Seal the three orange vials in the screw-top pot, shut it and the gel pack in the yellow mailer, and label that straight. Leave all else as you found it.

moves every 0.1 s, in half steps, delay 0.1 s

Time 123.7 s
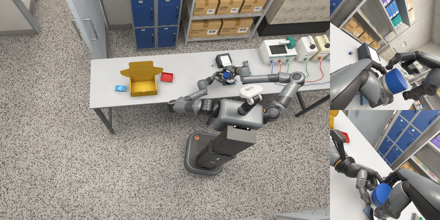C568 R645893493500600500443500582066t517506623i527588625m506588625r487540567e734810435 L643901493599500485486487402031t515485623i527421625m506455563r486457556e529886413

R498498501501442502500
R499500503500446500500e480476503 Lt509459487i496544483
R500498504502448499500e499516509
R498500501500448500500e521558511
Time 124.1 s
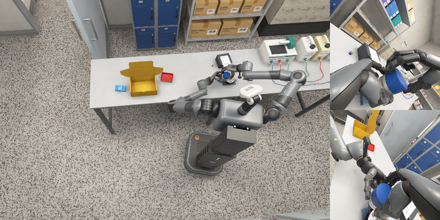C568 R644893494500600500413500550066t517506623i527588625m506588625r487540567e731807435 L643901493599500485486487402031t516485623i527421625m506455563r486457556e529886413

R501502497500444500500
R501500497500434500500
R499500498500440500500
R497500499500468500500
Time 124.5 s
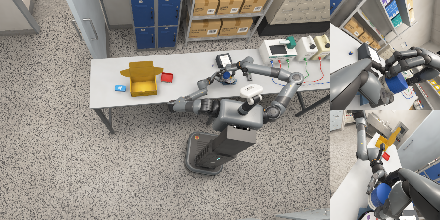C568 R644892494500600500400500509066t517506623i527588625m506588625r487540567e733821439 L643901493599500485486486402031t516485624i527421625m506455563r486457556e529886413

hold
hold
Rt500506500i500495500m500495500
Rt500512500i499489500m500489500
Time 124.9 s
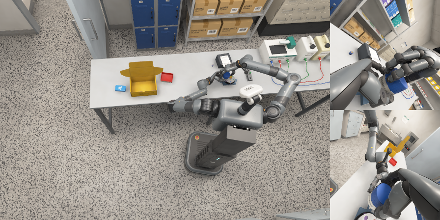C568 R644892493500600500400500500066t517506623i527587625m506588625r487540567e733822440 L643901493599500485486487402031t516485624i527421625m506455563r486457556e529886413

Rt500513500i499488500m500488500
Rt500511500i499489500m500488500
Rt501513499i500495500m500497499r500500499
Rt502530494i499488498m500491496r500500497
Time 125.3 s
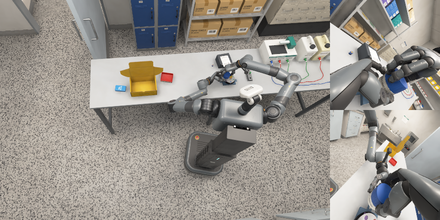C568 R644893494500600500400500500051t517511624i527580625m506578625r487540567e733822440 L643901493599500485486486402031t516485624i527421625m506455563r486457556e529886413

Rt504544487i499481496m500484494
Rt504542488i498480496r500500497
Rt504543486i498476495m500479494r500500497
Rr500500497
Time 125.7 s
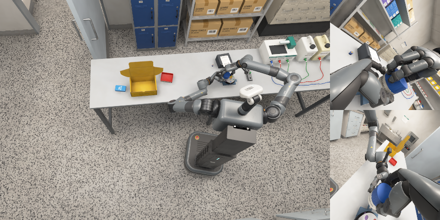C568 R644893494500600500400500501049t517514623i527581625m506579624r487540564e733822440 L643901493599500486486487402031t516485624i527421625m506455563r486457556e529886413

Rr500500497
Rt505543486r500500497
hold
R500500500500512500500i498476495r500501497
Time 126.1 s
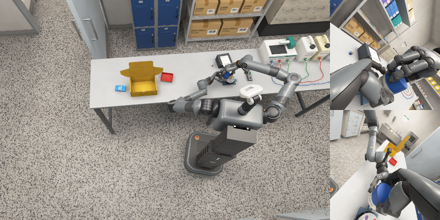C568 R644893494500600500400500501049t516515624i527580625m506579624r487540560e733822440 L643901493599500486486487402031t516485624i527421625m506455563r486457556e529886413

R500500500500542500500
R500498500500552500500
R502498499501532502500
Rt509543486r500501499
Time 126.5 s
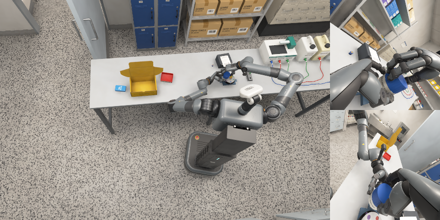C568 R644892493501600500403501526048t513515623i527580625m506579624r487541557e734816437 L643901493599500485485486402031t517485624i527420625m506455563r486457556e529885414

hold
hold
R501500502500522500500t510543486r500501500e489462493
R501500502500546500500
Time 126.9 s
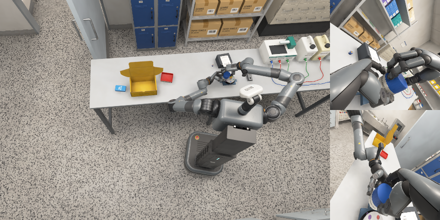C568 R644893494500600500404500529048t513515623i527580625m506579624r487542556e733813436 L643901493599500485485486402031t517485624i527420625m506455563r486457556e529885414

R500498500500548500500e476434487
R500498500500530500500t515543486
R503500503500514500500t519542487i498479496
Rt521541488i498480496m500480494
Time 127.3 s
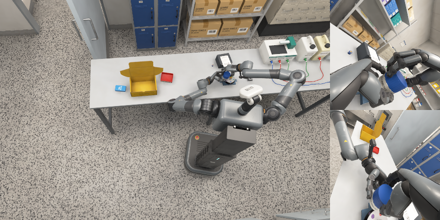C568 R643893493500600500414500550048t506515622i526578625m506580624r486543557e730804435 L643900493599500483483486402030t517483623i527419625m506455563r486457556e529884415

Rt522540488i498481496
R504498505t521540488 Lt505474494i497532492
Rm499481495 Lt501494499i499508499
Rt518542487i498480496m499480494 Lt500501500i500499500
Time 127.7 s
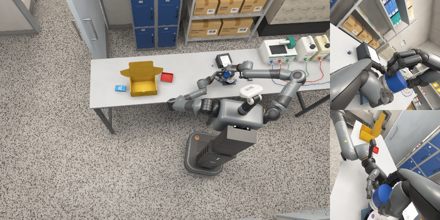C568 R644893493500600500414500550049t511514623i526578625m506580624r486543557e730804435 L643901493598500482482486403030t516483623i527418625m506455563r486457556e528884416

Rt516543486m499480494 Lt500501500i500499500
Rt508545485i498478495m499482495 Lt501501500i500497500
Rt502545485i498477495 Lt501501500i500497500
Rt499544485 Lt502507500i501493500m500501503r500501502
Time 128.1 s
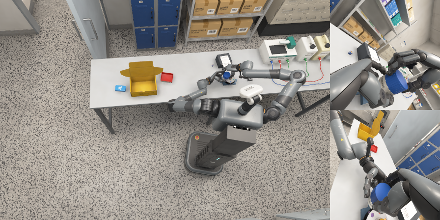C568 R644893494500600500415500553048t527514624i527580625m506576624r486543557e730804435 L643901493599500485485487402035t516488623i527416625m506455563r486457556e529885414

Rt498544485 Lt502510501m500501507r500501505
Lt501509500i500497499m500501509r500501505
Lt500504500i500501499r500501505
Rt500544486 L494500500t499504500i500497500m500500505r500501505
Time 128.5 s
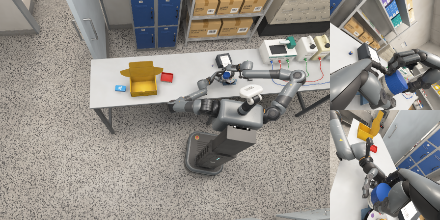C568 R644893494500600500415500553048t524514624i527580625m506577624r486543557e730804435 L643901493599500485485487402047t517497623i527411625m506457569r487458560e529886413

L470500505r500501505
Rt500543486 L441498507t500502500
L418496509503498503500
L412494505505494509500m500500501
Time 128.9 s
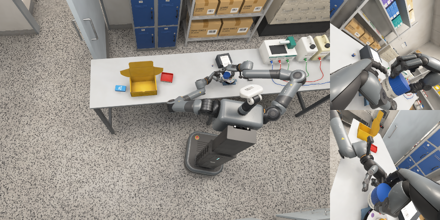C568 R644893494500600500415500553048t521514624i527580625m506578625r486543557e730804435 L635900494599500486486487402052t517500623i528408625m506457574r487459566e523879411

Rt501542486i498478495 L430490494512488515500
L450488486518486521500
L463486482519484523500
L468486482519484523500
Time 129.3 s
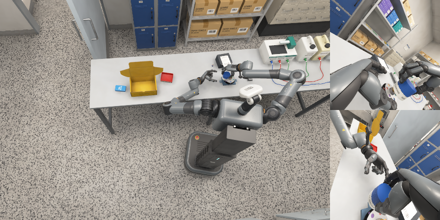C568 R644893494500600500415500553048t518514624i527580625m506579625r486543557e730804435 L620899494599514496496496400051t517500623i528408625m506457575r487459566e519875400

L468488482519484523500
L468488482519484523500
L468486482519482523500
L468486482519482523500
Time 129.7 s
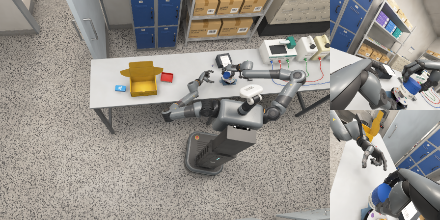C568 R644893494500600500415500553048t518514624i527580625m506579625r486543557e730804435 L612897490594531512509510401051t517500623i528408625m506457575r487459566e520877385

L468486482521484522500
L468488482521484522500
L468488484519484523500
L468488484519484523500
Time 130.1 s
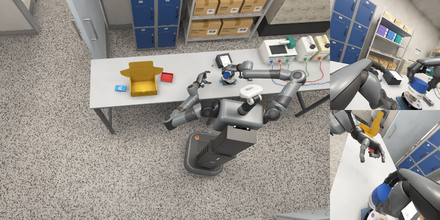C568 R644893494500600500415500553048t518514624i527580625m506579625r486543557e730804435 L604895487585543530519528406051t517500623i528408625m506457575r487459566e525879371

L468488484519484523500
L470490483518484521500
L475492484516486520500
L481492488512488515500
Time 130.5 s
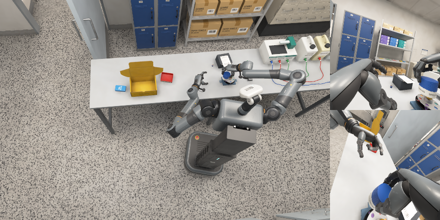C568 R644893494500600500415500553048t518514624i527580625m506579625r486543557e730804435 L597893484572551547525544414051t517500623i528408625m506457575r487459566e533882359

L490496495507494508500
Rt502542487m500480494
hold
hold
